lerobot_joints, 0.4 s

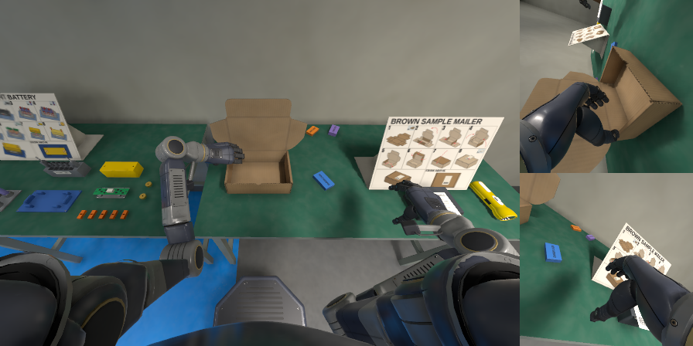R joints 79 3 -16 124 43 -86 -39, 357 -426 154, 34 -5 -94, 92 -17 34, 90, tips 14 -6 124, 21 99 125, 4 99 125, -12 100 122, -28 99 105. L joints -1 28 10 90 43 -89 -99, 560 115 128, 57 -10 -82, 1 99 -11, 60, tips 15 -9 124, 21 -84 125, 4 -84 125, -13 -84 122, -27 -85 109. Torso joints 592. Base. Head 0 53. Camera 107 -1 645, 61 0 -80, 0 -100 0
{"right_j1.pos": 79.0, "right_j2.pos": 3.3, "right_j3.pos": -15.6, "right_j4.pos": 124.4, "right_j5.pos": 43.3, "right_j6.pos": -86.0, "right_j7.pos": -38.8, "right_grip.pos": 94, "right_thumb_x.pos": 14.5, "right_thumb_y.pos": -6.1, "right_thumb_z.pos": 124.4, "right_index_x.pos": 21.3, "right_index_y.pos": 99.2, "right_index_z.pos": 125.3, "right_middle_x.pos": 4.1, "right_middle_y.pos": 99.2, "right_middle_z.pos": 125.3, "right_ring_x.pos": -12.4, "right_ring_y.pos": 99.7, "right_ring_z.pos": 121.6, "right_little_x.pos": -27.8, "right_little_y.pos": 98.6, "right_little_z.pos": 105.4, "left_j1.pos": -0.9, "left_j2.pos": 27.7, "left_j3.pos": 9.6, "left_j4.pos": 90.3, "left_j5.pos": 43.2, "left_j6.pos": -89.0, "left_j7.pos": -98.6, "left_grip.pos": 63, "left_thumb_x.pos": 14.5, "left_thumb_y.pos": -9.3, "left_thumb_z.pos": 123.9, "left_index_x.pos": 21.0, "left_index_y.pos": -84.3, "left_index_z.pos": 125.3, "left_middle_x.pos": 4.0, "left_middle_y.pos": -84.5, "left_middle_z.pos": 124.9, "left_ring_x.pos": -12.7, "left_ring_y.pos": -84.5, "left_ring_z.pos": 121.8, "left_little_x.pos": -26.9, "left_little_y.pos": -85.0, "left_little_z.pos": 109.4, "t1.pos": 591.8, "forward.pos": 0.0, "left.pos": 0.0, "turn_left.pos": 0.0, "pan.pos": -0.1, "tilt.pos": 52.6}

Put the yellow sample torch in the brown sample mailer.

{"right_j1.pos": 78.8, "right_j2.pos": 3.2, "right_j3.pos": -15.7, "right_j4.pos": 124.7, "right_j5.pos": 42.8, "right_j6.pos": -85.8, "right_j7.pos": -38.9, "right_grip.pos": 94, "right_thumb_x.pos": 14.6, "right_thumb_y.pos": -6.0, "right_thumb_z.pos": 124.4, "right_index_x.pos": 21.2, "right_index_y.pos": 99.2, "right_index_z.pos": 125.4, "right_middle_x.pos": 4.1, "right_middle_y.pos": 99.4, "right_middle_z.pos": 125.3, "right_ring_x.pos": -12.6, "right_ring_y.pos": 99.3, "right_ring_z.pos": 121.6, "right_little_x.pos": -27.4, "right_little_y.pos": 99.4, "right_little_z.pos": 105.0, "left_j1.pos": -3.2, "left_j2.pos": 21.1, "left_j3.pos": 13.4, "left_j4.pos": 98.1, "left_j5.pos": 55.1, "left_j6.pos": -100.3, "left_j7.pos": -78.0, "left_grip.pos": 65, "left_thumb_x.pos": 14.6, "left_thumb_y.pos": -7.9, "left_thumb_z.pos": 123.8, "left_index_x.pos": 21.2, "left_index_y.pos": -85.2, "left_index_z.pos": 125.2, "left_middle_x.pos": 4.1, "left_middle_y.pos": -85.4, "left_middle_z.pos": 124.9, "left_ring_x.pos": -12.7, "left_ring_y.pos": -86.1, "left_ring_z.pos": 121.8, "left_little_x.pos": -27.4, "left_little_y.pos": -87.9, "left_little_z.pos": 109.4, "t1.pos": 591.8, "forward.pos": 0.1, "left.pos": 0.1, "turn_left.pos": 0.0, "pan.pos": -0.2, "tilt.pos": 52.6}
